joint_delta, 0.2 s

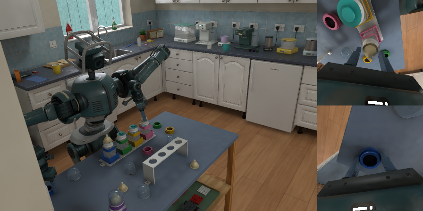R joints 102 115 -111 123 -100 84 -123, 237 -487 14, 1 0 -100, 74 68 1, 58. L joints 136 34 -119 141 110 -71 146, 278 145 140, 11 14 -98, -79 61 0, 52. Torso joints 372. Base. Camera 1285 -835 867, -61 67 -42, 76 65 -6

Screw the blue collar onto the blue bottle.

R500500498499501498498496 L511507512495520487488524 B500500500
